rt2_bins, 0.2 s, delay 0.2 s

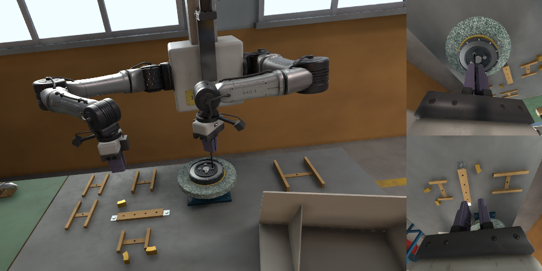R 450 -350 180, 0 0 -100, -100 0 0, 19. L 436 -60 188, -1 0 -100, 72 -69 0, 5. Base. Camera 1127 -141 627, -87 8 -49, 14 99 -9

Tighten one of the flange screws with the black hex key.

0 128 128 128 128 128 128 204 127 128 126 128 128 128 255 128 128 128
